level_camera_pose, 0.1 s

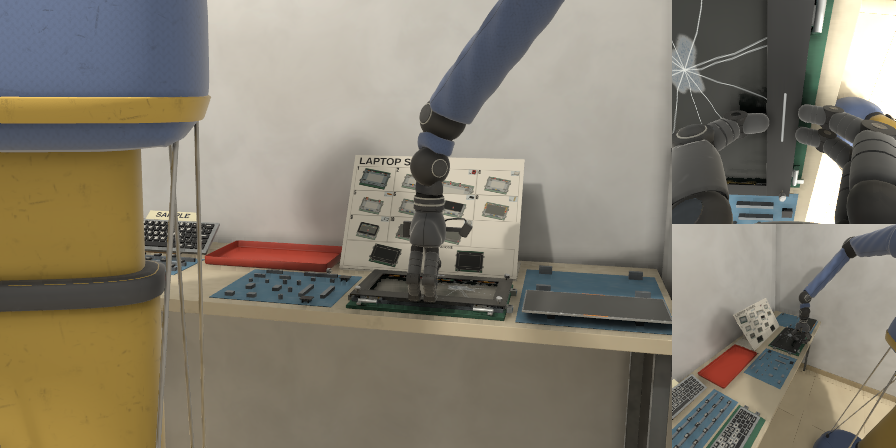R 181 428 1534, -1 100 0, -28 0 -96, 33, tips 0 -29 159, 15 26 160, -15 26 160. Base. Camera 442, 0 18 98, 100 0 0
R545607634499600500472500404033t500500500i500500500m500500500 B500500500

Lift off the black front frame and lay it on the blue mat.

R545606634499600500472500404018t500504499i500499499m500497499
